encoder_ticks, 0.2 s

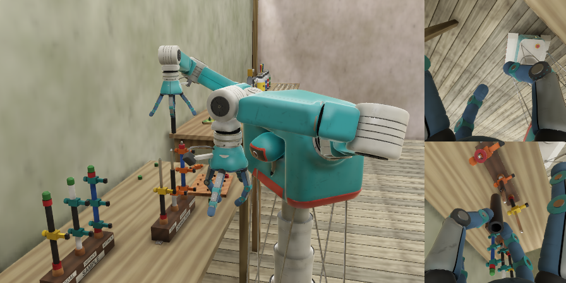R joints 98 82 -61 116 119 -104 -10, 360 -296 427, 0 0 -100, 32 95 -1, 12, tips 0 -12 123, 80 0 120, 0 13 123, -81 0 120. L joints 92 90 -71 114 -69 95 5, 389 360 367, 0 0 -100, 75 -66 0, 30, tips 0 22 123, 96 0 109, 0 -22 123, -96 0 108. Torso joints 431. Base. Camera 666 1101 728, -30 -91 -28, -95 32 -2
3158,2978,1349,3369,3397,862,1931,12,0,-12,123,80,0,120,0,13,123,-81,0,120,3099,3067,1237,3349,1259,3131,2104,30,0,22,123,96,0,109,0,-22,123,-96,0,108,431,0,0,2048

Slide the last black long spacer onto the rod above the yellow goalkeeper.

3189,2872,1306,3313,3365,887,2033,0,0,-4,118,80,0,120,0,0,116,-85,0,117,3100,3067,1237,3348,1260,3132,2103,31,0,22,123,96,0,108,0,-22,123,-96,0,108,430,0,0,2048
